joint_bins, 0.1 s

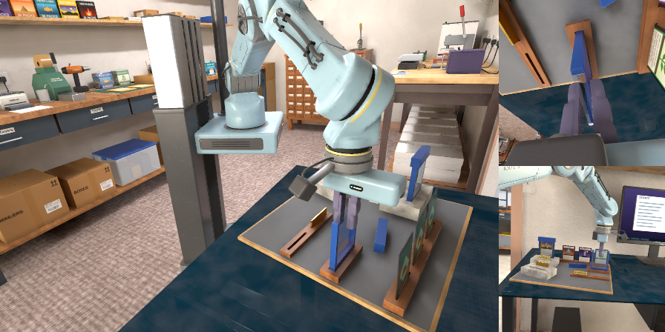R joints 70 62 11 58 -31 71 -138, 340 -615 99, 0 0 -100, 86 -52 0, 9. Torso joints 497. Base. Camera 281 -1010 359, -20 90 -40, 98 18 -7

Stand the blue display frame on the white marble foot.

128 127 128 128 128 129 127 24 128 128 128 128
